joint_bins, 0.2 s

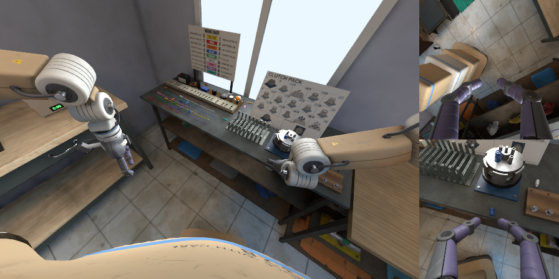R joints 88 23 -126 109 -62 -54 -79, 456 -251 892, 63 -15 -76, -24 -97 -1, 32, tips 0 -24 146, 0 24 147. L joints 116 49 -120 123 -74 14 12, 299 322 1002, -11 0 -99, 86 50 -10, 27, tips 0 22 146, 0 -22 147. Torso joints 571. Base. Head 8 49. Camera 95 12 1437, 64 9 -76, 14 -99 0

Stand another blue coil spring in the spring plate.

106 111 91 92 192 80 101 63 128 128 128 128 128 128 128 128 128 128 128 128 128 57 128 128 128 128 128 128 128 128 128 128 128 128
